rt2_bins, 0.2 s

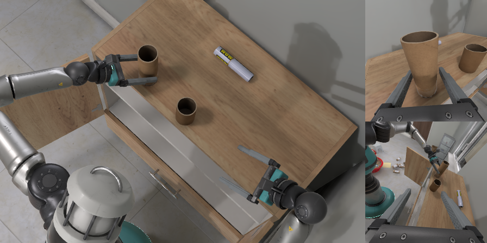R 418 -44 1043, -17 82 -54, 90 36 26, 80. L 448 368 867, 88 -29 -38, -31 -95 0, 68. Camera 86 -171 2166, 25 25 -94, 80 -59 6

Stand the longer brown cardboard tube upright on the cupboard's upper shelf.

0 128 128 128 128 128 128 0 131 126 127 128 128 127 48
